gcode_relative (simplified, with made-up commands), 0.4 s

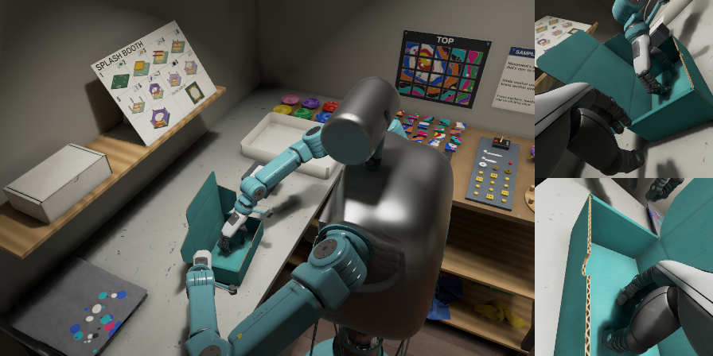R 469 -36 17, -1 0 -100, 48 88 -1, 39, tips 15 18 124, 21 71 125, 4 73 125. L 460 165 114, 29 -17 -94, -48 82 -30, 36, tips 15 -21 124, 21 -72 126, 4 -72 126. Base. Camera -83 782 1129, 35 -69 -64, -91 -42 -5

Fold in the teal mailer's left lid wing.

T1 G91 G1 X0.0 Y0.0 Z0.0 A0.0 B0.0 C0.0 S41.4
T1 M100 (thumb) 0.8 1.1 0.0
T1 M100 (index) 0.5 2.3 0.0
T1 M100 (middle) 0.0 1.2 0.1
T2 G91 G1 X18.3 Y31.1 Z3.7 A-9.5 B1.2 C4.6 S36.3
